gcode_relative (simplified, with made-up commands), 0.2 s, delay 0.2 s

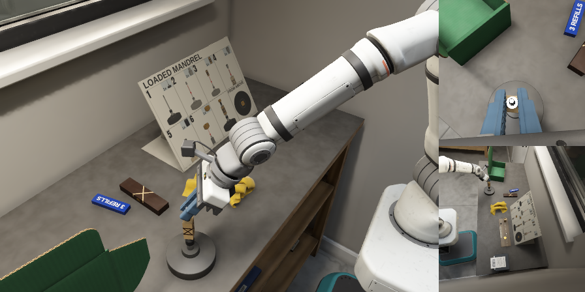R 512 404 175, 47 34 -82, 59 -81 0, 13. Camera 190 775 752, 42 -65 -63, -84 -54 0

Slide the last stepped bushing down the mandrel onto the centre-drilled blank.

G91 G1 X0.1 Y0.1 Z6.8 A0.0 B0.0 C0.0 S0.0
